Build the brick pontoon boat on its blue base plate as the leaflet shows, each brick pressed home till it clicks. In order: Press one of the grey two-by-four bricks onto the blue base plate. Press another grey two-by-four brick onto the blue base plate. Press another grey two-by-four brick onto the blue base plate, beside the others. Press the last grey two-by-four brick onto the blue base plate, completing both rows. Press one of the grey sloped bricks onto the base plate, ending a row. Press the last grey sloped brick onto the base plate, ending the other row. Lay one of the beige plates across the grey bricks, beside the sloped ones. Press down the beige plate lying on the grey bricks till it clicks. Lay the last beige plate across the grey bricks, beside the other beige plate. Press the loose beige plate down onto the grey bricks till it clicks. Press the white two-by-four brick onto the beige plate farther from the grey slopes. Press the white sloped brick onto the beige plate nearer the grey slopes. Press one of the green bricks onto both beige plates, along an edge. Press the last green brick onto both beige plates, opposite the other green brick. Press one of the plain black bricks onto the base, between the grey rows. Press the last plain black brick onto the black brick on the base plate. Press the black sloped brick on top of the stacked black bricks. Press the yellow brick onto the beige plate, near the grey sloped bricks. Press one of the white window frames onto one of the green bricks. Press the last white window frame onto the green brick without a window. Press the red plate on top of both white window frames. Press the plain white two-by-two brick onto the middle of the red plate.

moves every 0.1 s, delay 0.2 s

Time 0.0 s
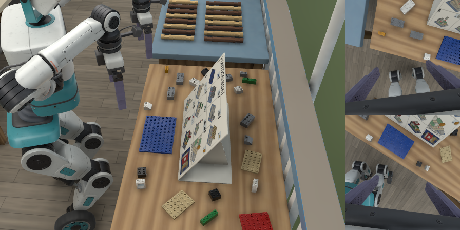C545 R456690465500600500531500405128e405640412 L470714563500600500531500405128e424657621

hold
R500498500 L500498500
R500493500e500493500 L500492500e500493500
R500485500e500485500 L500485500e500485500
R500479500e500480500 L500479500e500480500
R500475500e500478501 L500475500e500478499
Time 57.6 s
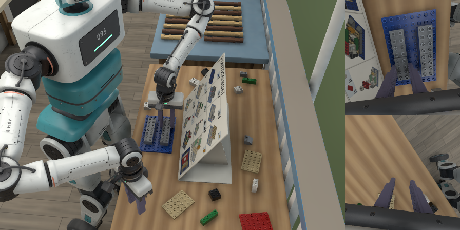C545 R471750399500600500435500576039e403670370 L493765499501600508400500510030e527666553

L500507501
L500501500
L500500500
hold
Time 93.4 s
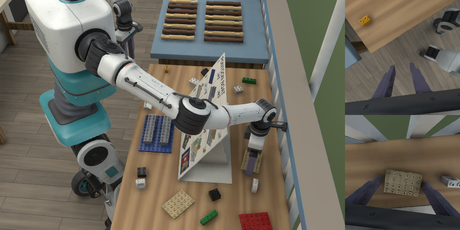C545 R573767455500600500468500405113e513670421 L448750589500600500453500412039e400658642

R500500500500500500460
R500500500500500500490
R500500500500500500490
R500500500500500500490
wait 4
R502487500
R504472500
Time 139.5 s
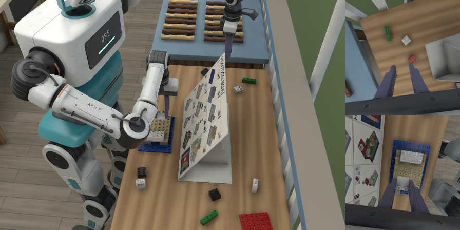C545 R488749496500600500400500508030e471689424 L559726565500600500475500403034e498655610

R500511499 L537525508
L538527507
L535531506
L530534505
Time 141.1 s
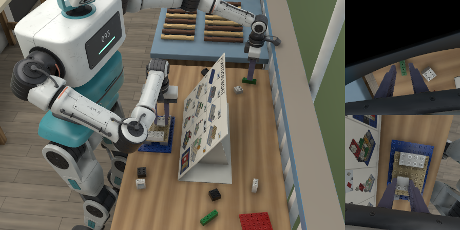C545 R488755495500600500400500508030e469692422 L587759570500600500475500403034e516670584

R500506500 L499513500e502503495
R500509500 L500508500
R500512500 L501504500
R500511500
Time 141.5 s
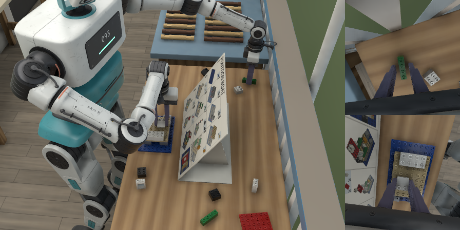C545 R488758495500600500400500508030e469693422 L587765570500600500475500403034e517673582

hold
L501501501500500500466
hold
hold
hold
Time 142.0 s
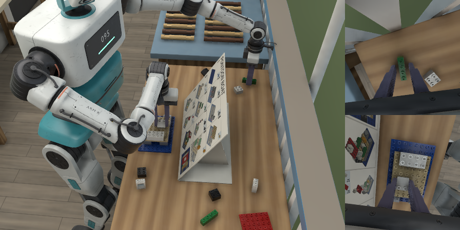C545 R488758495500600500400500508030e468693423 L587766570500600500475500403034e517673581

hold
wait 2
R500505500
R500501500
R500500500
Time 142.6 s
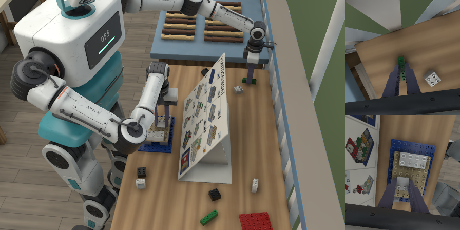C545 R488758495500600500400500508030e469693423 L587766570500600500475500403014e517673581

hold
hold
R499500500500500500510
R499500500500500500509
R500500500
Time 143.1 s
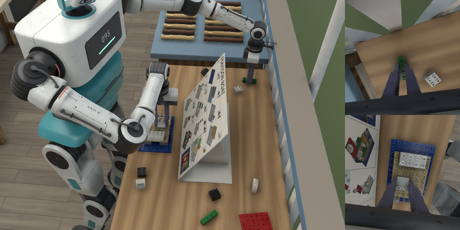C545 R488758495500600500400500508030e469693422 L587766570500600500475500403014e517673581

hold
hold
hold
R500494500 L500498500
R500483500 L500492500
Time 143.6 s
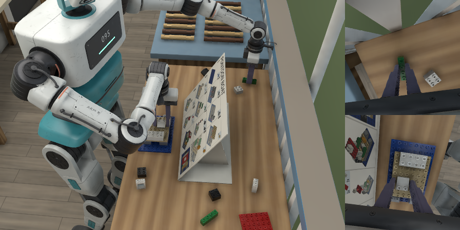C545 R488758495500600500400500508039e469693422 L587766570500600500475500403014e517673581

R501478492500501500500 L491487501500501500500
R502482478500503500500 L476487503500503500500
R504488465500505500497 L463487502500506500500
R506492456500508500500e486498463 L455484496499510501500
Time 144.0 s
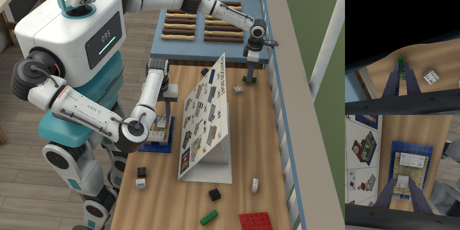C545 R488752494500600500400500509039e470691421 L586763570500600500475500403014e516671585

R507495451500511500500 L451482493499513501500
R507498449500512501500 L449481493499515501500
R508499449499512501500 L449481493499515502500
R509500449499511500500 L450482492500515502500
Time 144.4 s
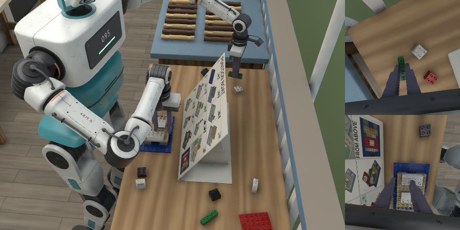C545 R490748475501600501402500521039e464689405 L567756570501600501461501408014e504664604

R509501449499511500500 L450484491500515501500
R511502450500512500500 L449485489500515501500
R512503450500512500500 L449486489500515501500
R512503450499512500497 L449487488500515502500
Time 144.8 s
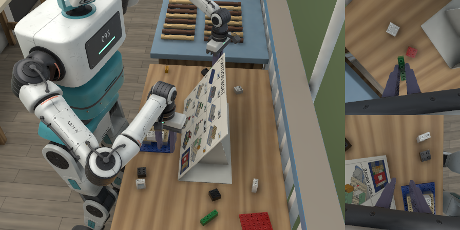C545 R494748452500600500407500538036e454686389 L545748566501600500441501419014e491659615

R513504450499512500500 L450488485500516502500
R515504451500511500500 L452491479500516501500
R516505452500511500500 L457495471500515501500
R519506453499512500500 L464500462500515501500
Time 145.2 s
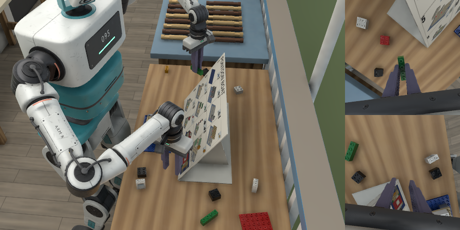C545 R499749430500600500416500555034e444683379 L522742561501600500424501435014e482655621

R522508454499512500500 L471504456499515501500
R525509456500511499500 L476507453499515501500e543516470
R528510461500511499500 L478508451500515501500e549517460
R531512470499510500500 L479508452500515500500e546519454
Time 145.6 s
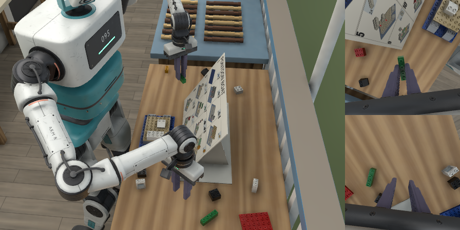C545 R508752409499600500427499569033e441681376 L506741545501600500411501454014e489659617

R531512481499507499500 L475508453499515501500
R526510492499504499500 L471507455499515501500
R519507499499502499500 L469505457500515500500
R510504502 L468505457500515500500
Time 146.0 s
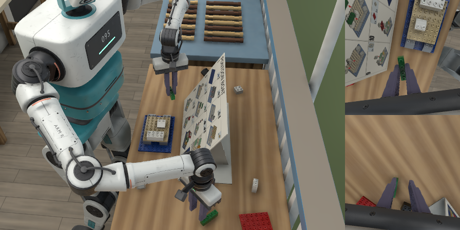C545 R520757395499600501438499578033e447681381 L496745524500600500403500476014e510667596

R503501501 L469506458499514500500
L472506461499512500500e510514442
L477506466499509501500
L483506473499505501500
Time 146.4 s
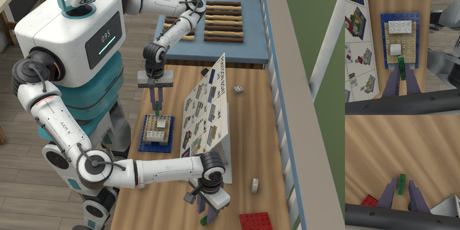C545 R526759395500600500439500580033e452681385 L482748505501600501400501499014e520677569

L488505482
L494503492500501500500
hold
hold
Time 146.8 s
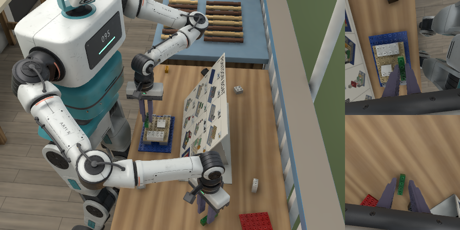C545 R526759395500600500439500579033e452681384 L474750492500600500400500507014e521682551

R500507499 L499500502
R501515499 L498503503
R501516500 L499510502
R500513500 L500515500
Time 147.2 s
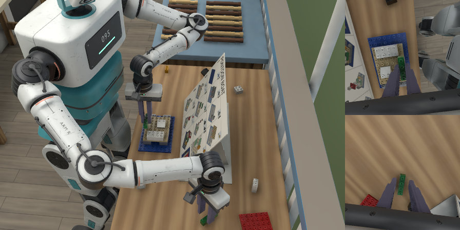C545 R526760395500600500439500579033e452682385 L473750492500600500400500508014e521682551

R500508500 L501512499
R500504500500500500467 L501507499
R500502500 L500505500
L500506500
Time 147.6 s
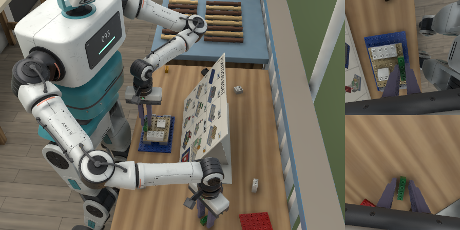C545 R526766395500600500439500579033e452684386 L473755493500600500400500508014e520684551

L500509500
L500512500
L500513501
L500508501500500500500
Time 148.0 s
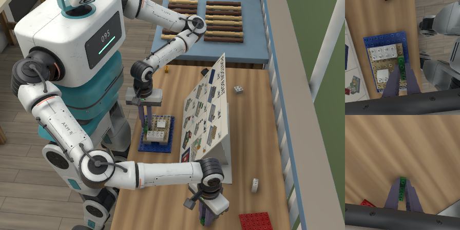C545 R526766395500600500439500579015e452684387 L473757492500600499400500508014e519685552

L500504501
L500501501
L500500500
hold
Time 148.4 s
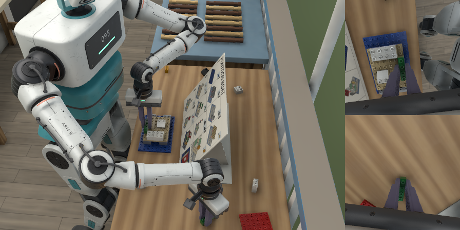C545 R526766395500600500439500579014e452684387 L473758492500600500400500508014e519686552

hold
L500500500500500500510
L500500500500500500509
hold
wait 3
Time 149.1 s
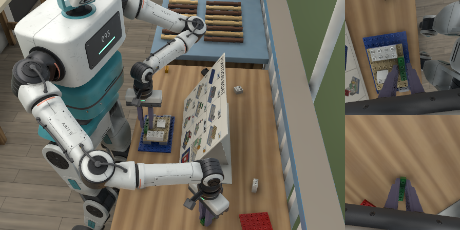C545 R526766395500600500439500579014e452684387 L473758492500600500400500508023e519686552

R500497500 L500494500
R500491500 L500483500
R491485498500499500500 L504476506
R476480495500497500500 L512475516
R465475498500494500500 L520481528
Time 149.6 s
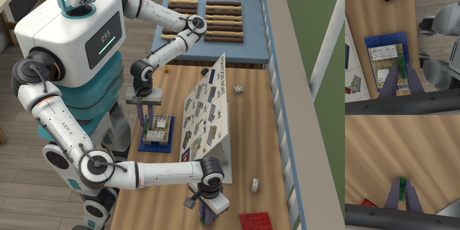C545 R526764395500600500439500579014e452683386 L473754492500600500400500508023e520684552

R459473507501490501500 L525490537
R460474518501489501500 L529498542
R465476530500488501500 L530503543
R470480539500488502500 L530506543e477479559
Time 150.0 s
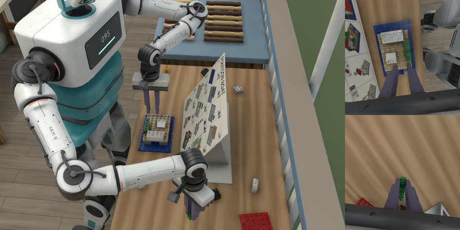C545 R512754395501600500432501573014e439680375 L481746504500600499400500508023e520676568

R476484545500488502500 L530506543
R482488549501488501500 L529506541
R486490551501488501500 L526505537
R490493552500489501500 L522504531
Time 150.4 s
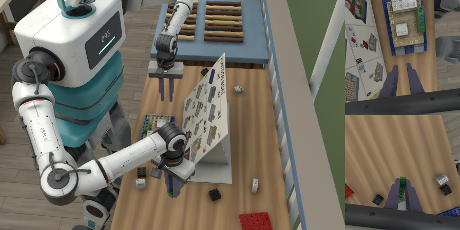C545 R499745411501600499420501560014e434678372 L494748523500600499400500508023e510667596

R493495553500489501500 L518502524
R494497554500488501500 L511501516
R496499554501488500500
R498501553501488500500 L501500501
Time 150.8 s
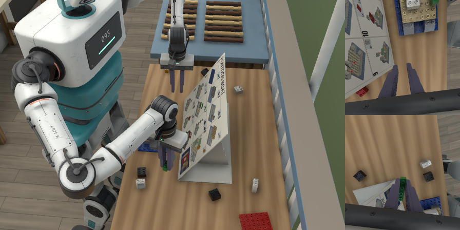C545 R494741434500600499411500545014e444680378 L504750537500600499400500508023e498662609

R499503553501489500500
R500505553501489500500
R501506553500488500500
R501509550500489499500
